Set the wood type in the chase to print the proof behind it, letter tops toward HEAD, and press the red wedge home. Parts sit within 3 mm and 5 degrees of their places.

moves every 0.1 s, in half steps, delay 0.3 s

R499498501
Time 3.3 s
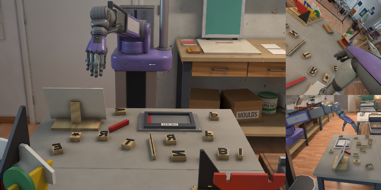C520 R458604597500600500493500400093t515490622i521603619m504605623r487605619l472601598e461560649

hold
Ri501500500r500493502l500498501
Ri502500500m501500500r500464501l501481507
Rm502500500r501442485l504457503
Rm502500500r503440464l509440482
Ri501500500r504462462l509452467
Rr503484472
Rr501498490l502495487
Rr500499495l502499498
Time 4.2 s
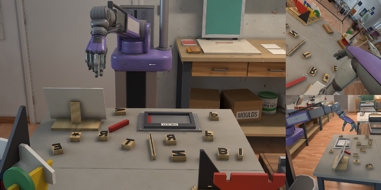C520 R458604597500600500493500400093t515490622i523603619m506605623r489547607l475558602e461560649

R500500503l501499498
Rr500499497e501500501
Re501498501
Rl501500498e499496501
R499498501l501500499e500496500
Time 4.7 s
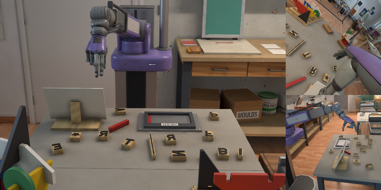C520 R458604597500600500493500400093t515490622i524603619m506605623r491532580l481533574e461560649

hold
hold
hold
hold
hold
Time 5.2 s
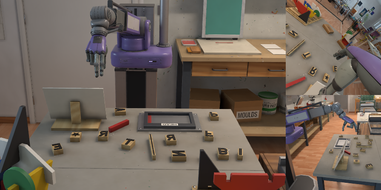C520 R458604597500600500493500400093t515490622i524603619m506605623r491532578l481532571e462559649

B500501500
B501506500
B502514500
B503524500
B503532500
B504541499
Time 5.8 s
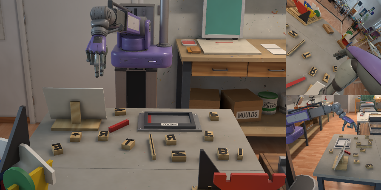C520 R459604597500600500493500400093t515490622i524603619m506605623r491532578l481532571e462559649

B505548499
B506554499
B507560500
B508565500
B508569499
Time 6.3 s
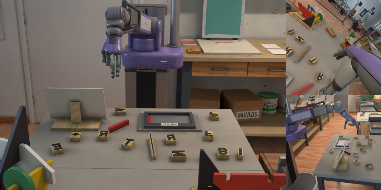C520 R477604594500600500493500400093t515490622i524603619m506605623r491532578l481532571e480559646

B508571499
B508571499
B508570500
B507569499
B507567499
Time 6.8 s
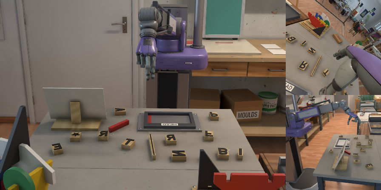C520 R515604587500600500493500400093t515490622i524603619m506605623r491532578l481532571e521559638

B507563499
B507558500
B506551500
B505545500
B504537499
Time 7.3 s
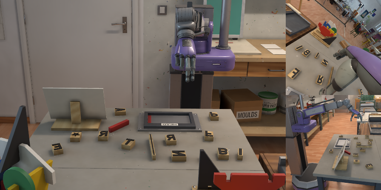C520 R549604580500600500493500400093t515490622i524603619m506605623r491532578l481532571e555559632

B503529499
B502520500
B501511500
hold
hold
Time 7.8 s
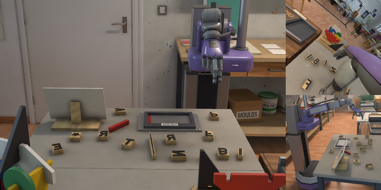C520 R568604577500600500492500400093t515490622i524603619m506605623r491532578l481532571e571559629

hold
hold
R479514496500512500500t500502500i500499500m500498500
R456532491500526500500t500505500i500496501m500495500
R430552484500542500500t500508500i500493502m500492500
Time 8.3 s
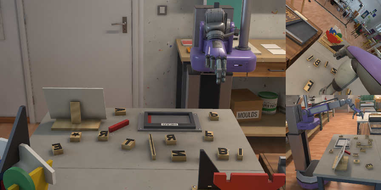C520 R570604576500600500492500400093t515490622i524603619m506605623r491532578l481532571e574559628

R417564480497554500500t500510500i500491503m500490500
R406574477499562501500t500511500i500491503m500489500
R400580475499566501500t500511500i500491502m500489500
R399582473499566501500t500511500i500491501m500489500
R397582472497566503500t500509500i500491500m500489500
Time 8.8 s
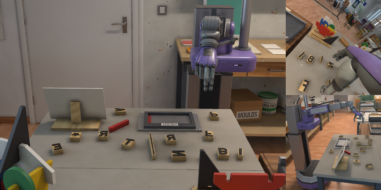C520 R559612573500600500469500405084t515498622i524596621m506597623r491532578l481532571e570566625

R397582475499566504500t500507500i500490500m500489500
R397582475500568503500t500505500i500490500m500489500
R397580475500568503500t500505500i500489500m500489500
R400578475500566503500t500506500i500489500m500495500
R410572479500560503500t500507500i500494500m500495500
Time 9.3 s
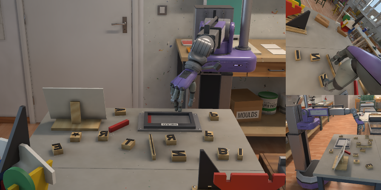C520 R533634566500600499420499439050t515514622i524580623m506578623r491532578l481532571e559587609

R422564481499552501500t500507500i500495500m500496500
R440548485499542501500t500508500
R457534490500530503500t500505500
R476518497500518503500t500501500i500499500
Rt500502500
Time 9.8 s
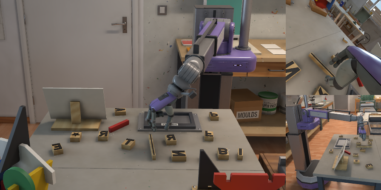C520 R511652560499600499401499484029t515523622i524567623m506567623r491532578l481532571e546601591

hold
hold
hold
hold
hold
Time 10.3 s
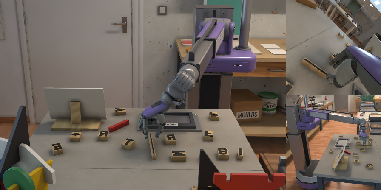C520 R507656559498600500400498495023t516528622i524566623m506566623r491532578l481532571e544604588

R500496503
hold
hold
R500496503
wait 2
R501514501
R503532500
R503544500
R501544501
R499534501
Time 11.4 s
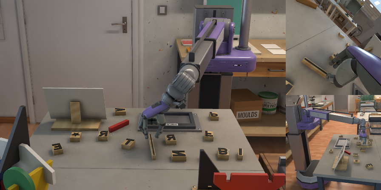C520 R507658559497600500400497495023t516528622i524566623m506566623r491532578l481532571e544606588

R499524501
R500510503
R500502503
hold
hold
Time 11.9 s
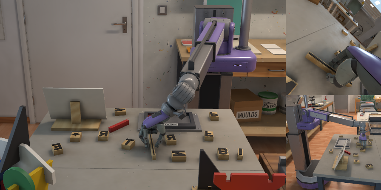C520 R507666559497600500400497495023t516528622i524566623m506566623r491532578l481532571e544613588

Rt499504500i500496500m500496500
Rt499506500i500494500m500495500
Rt500506500i500494499m500495500
Rt500506500i500495499m500495500
Rt500505500m500495500
Rt500500499i500503501m500495500
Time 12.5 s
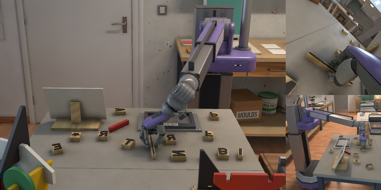C520 R507666559497600500400497495015t515532622i524562623m506562623r491532578l481532571e544613588

Rt501505498i499501501m500498499
Rt502514494i499497499m500494496r500499496l501500497
Rt503523491i498491498m500490495l502499496
Rt502522490i498490497m499489494r500499496
R500480503t501520491m499488494r500499496l502500496
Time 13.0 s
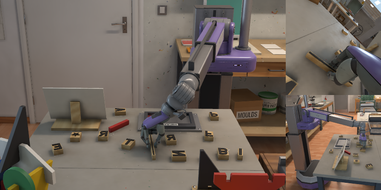C520 R507666559497600500400497495009t516536622i523561623m506559623r491532578l481532570e544613588

R500452503i499489497r500499496l502500496
R508434524500486500500r500499496l501500496
R520442557500460500500i499490497r500499496l501499496
R533458591500438500500
R539472608500426500500r500499496l501500496
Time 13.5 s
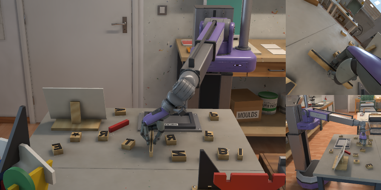C520 R508660560498600500400498493007t516538622i523560622m506559623r492530572l483531563e545607590

R543480615500420500500
R543486620500418500500r500500496
R546492626499412499500r500500496l500500498
R548496633499408499500
R545500630499410499500
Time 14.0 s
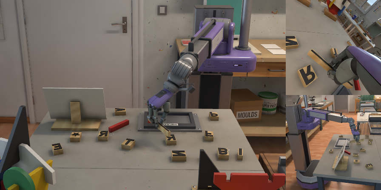C520 R516653581498600499418498443007t516538622i523560622m506558623r492529568l483531558e547601620

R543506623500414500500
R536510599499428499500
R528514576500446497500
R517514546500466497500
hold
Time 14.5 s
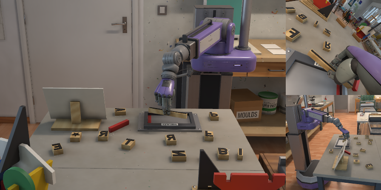C520 R527653612498600497476497403007t516538622i523560622m506558623r492529565l483531556e545601659

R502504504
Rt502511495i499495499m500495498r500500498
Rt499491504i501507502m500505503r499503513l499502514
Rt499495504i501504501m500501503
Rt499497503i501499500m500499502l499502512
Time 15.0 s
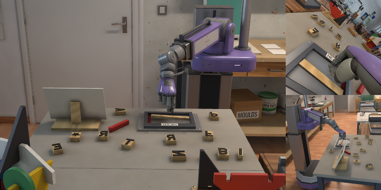C520 R530655619500600496496496400000t516547618i523556621m506552620r492529565l483531556e542603669

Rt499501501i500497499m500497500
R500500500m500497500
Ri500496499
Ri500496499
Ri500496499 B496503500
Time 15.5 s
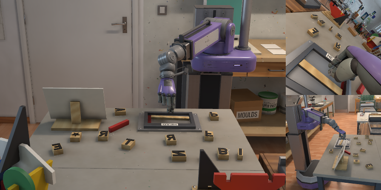C520 R530655619500600497496497400000t515543622i524557622m506553623r491532578l482532570e542603669

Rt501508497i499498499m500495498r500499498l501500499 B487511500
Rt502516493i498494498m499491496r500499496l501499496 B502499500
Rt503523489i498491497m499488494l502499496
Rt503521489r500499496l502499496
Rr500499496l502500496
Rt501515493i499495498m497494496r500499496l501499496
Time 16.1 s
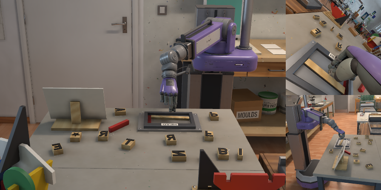C520 R532654622499600496496496400000t515545621i523553621m506551623r491531576l482532568e542603669

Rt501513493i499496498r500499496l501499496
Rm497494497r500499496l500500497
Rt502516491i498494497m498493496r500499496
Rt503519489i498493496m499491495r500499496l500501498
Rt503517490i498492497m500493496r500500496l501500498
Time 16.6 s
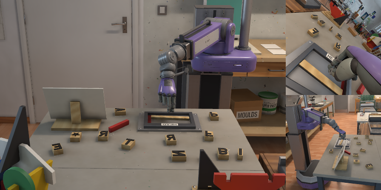C520 R530655619500600497496497400000t516546621i524552620m506550622r491530571l484530561e542603669

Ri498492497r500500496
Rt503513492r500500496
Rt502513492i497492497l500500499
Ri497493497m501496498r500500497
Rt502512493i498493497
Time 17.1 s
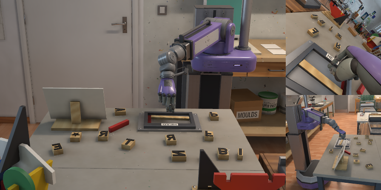C520 R530655619500600497496497400000t515551618i525554621m503546620r492529565l483531557e542603669

Rt502510493i498494497m501497498l500500501
Rt501499498i499501500m502504500r500501502l500500505
Rt499480503i500514503m502518503r500502509l500499508
Rt498469504i502521503m501526504l500500510
Rt498470504i502518502m501523503r499501504l500502510
Rt499483501i499510500m501513500r499501503
Rt500494500i498503500m501505500r499501503l500502504
Rt500499500i498500500r500501503
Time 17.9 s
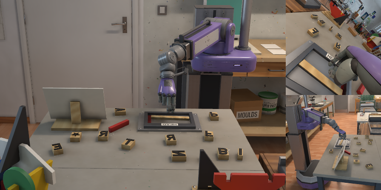C520 R530655619500600497496497400014t515535620i526566623m505561623r492530572l483530564e542603669

Rt501501501i499499500r500500502l500501502
Ri499499500
hold
Rt500501500
Rt500501500i500499500
Rt500499500i500498500m500499500
R491492497500502500500t500501500i499498500
R476480491500508500500t500506499i499496499m500496499r500499498l501500499
R464476488501512501500t500502500i499500500m501499500r500500499l501500500
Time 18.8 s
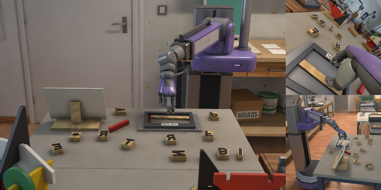C520 R530655619500600497496497400039t515520622i524574623m506574623r491532578l481533570e542603669

R463484487501512501500i500501500
R473492491500508500500m500501500
R486498495500504500500
hold
hold
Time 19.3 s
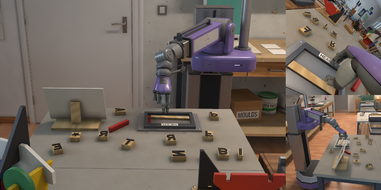C520 R524652617500600497489497401035t515523622i523573623m507572623r491532578l482532570e539600666

R500498503
hold
hold
B496503500
B488511500
B479519500
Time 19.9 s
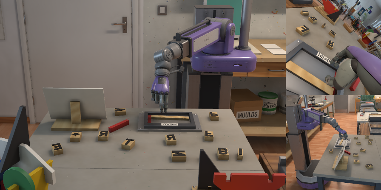C520 R522652617500600498488498401036t515522622i523573623m506573623r491532578l482532570e537600666

B478520500
B486512501
hold
hold
hold
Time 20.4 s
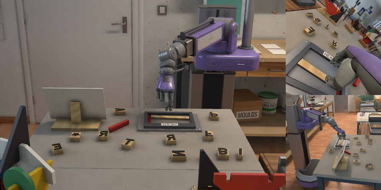C520 R530652624500600497488497401036t515522622i523573623m506573623r491532578l482532570e544600672

hold
hold
hold
R499514501
R499528501
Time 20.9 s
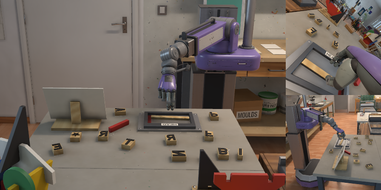C520 R530652624500600498488498401036t515522622i523573623m506573623r491532578l482532570e545600673

R499540501
R501542501
R501542501
R501540501
R500530500
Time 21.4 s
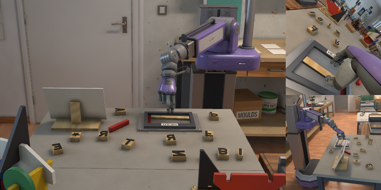C520 R530658624500600498488498401036t515522622i523573623m506573623r491532578l482532570e545605673

R500520500
R500510500
hold
hold
Rt500503501i500495500m500497500
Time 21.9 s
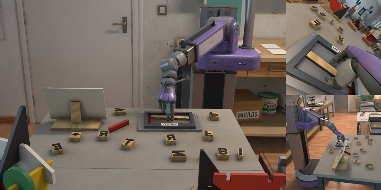C520 R530665624500600498488498401036t515522622i523573623m506573623r491532578l482532570e545611673

Rt500506501i500492500m500493500
Rt500510500i500489499m500490500
Rt500512500i500493500m500495500
Rt500506499i500495499m500495500
Ri500499500m500498499
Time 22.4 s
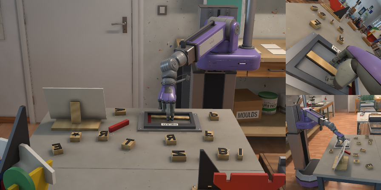C520 R530665624500600498488498401029t515524622i524567623m506568623r491532578l482532570e545610673

Rt501511496i499495499m500493498r500499497l501500498
Rt502520493i498491498m500490496r500499496l501499496
R500486500t503522491i498490497m499489495r500499496l502499496
R500456500t503522492i499489497m499489495r500499496l502499496
R476438511500512500500r500499496l502500496
R434442529500536500500i499489497r500499496l501499496
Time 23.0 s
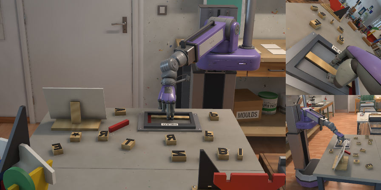C520 R530665624500600498488498401016t515531621i523561623m506562622r491531575l482531566e545610673

R397460546500556500500r500499496l501499496
R374478555500568500500r500499496l500499496
R365490559500574500500
R360496561499576501500r500499496
R359500560500576503500r500500496l500501499
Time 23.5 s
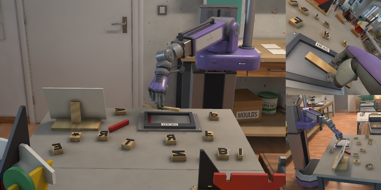C520 R517654630500600498464498407016t515531621i524561622m506562622r492529570l484530561e541602676

R359504560500576503500
R360506558501576501500r500500497l501501499
R362510559501576501500
R369512558503572503500r500500497
R379516553502566504500
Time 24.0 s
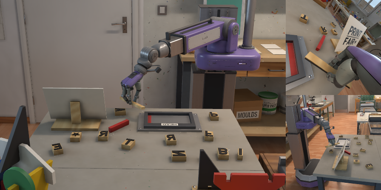C520 R484654644499600498416498445016t515531621i524561622m506561622r492529566l483531557e526601680

R399518543502556504500
R426520532501542501500
R455516518501526501500
R479508511
hold
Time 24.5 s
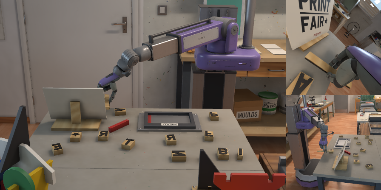C520 R454658657498600499400498498016t515531621i524561622m506561622r492529565l484531556e502605676

hold
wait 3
R503498500
hold
hold
hold
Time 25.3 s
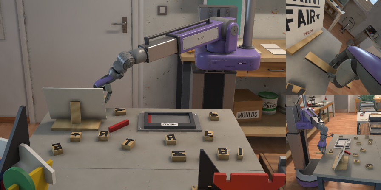C520 R451659658497600500400497503016t515531621i524561622m506561622r492529565l484531556e500607675

R501512499
R501526496t501520493i498489497m500490496l500500501
R501538496
R501536499500502500500
R501528501
R501516501
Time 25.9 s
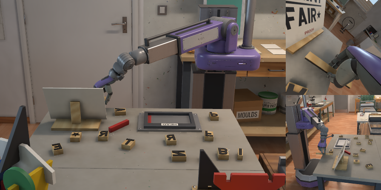C520 R451663657497600500400497503016t515531621i524561622m506561622r492529565l483531556e500610675

hold
hold
Rt502515495i499492498m499492497
Rt501505498i500497499m500497499r500500499
Rt500499500i500501500m500501500r500500501l501500500
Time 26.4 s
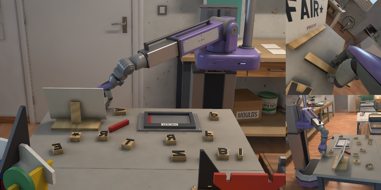C520 R451667657497600500400497504016t514531621i524561622m507562622r492529564l483531556e500613674

Rr500500499l500500499
Rt500499501r500500499l499500500
Rt500499500i499500500m500500499r500500499l500500501
Rt500498500i500502500m500502500l500500501
Rt501493500i500508500m500507500r500500503l501499504
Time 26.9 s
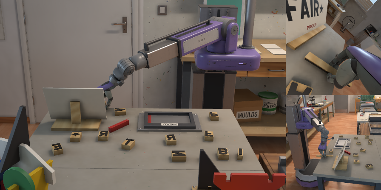C520 R451668657497600500400497504021t514528621i524563623m507564623r492529565l483531556e500613674

Rt501491501i500510500m500509500l500500505
Rt501491501i500507500m500506500r499501508l500501509
Rt501492501l500501506
Rt501493501l500500506
Rr500501503l500500505
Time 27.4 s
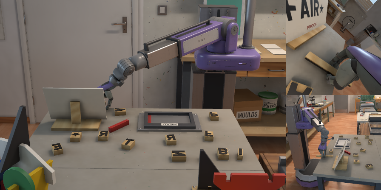C520 R451668657497600500400497504032t514525621i524572623m507572623r492529568l483531560e500614674

R501490501t501494501r500501503
R501476501r500501503
R500458500t500500501r500501502l500501502
R500446500t499504500l500501502
R503450500t499505500
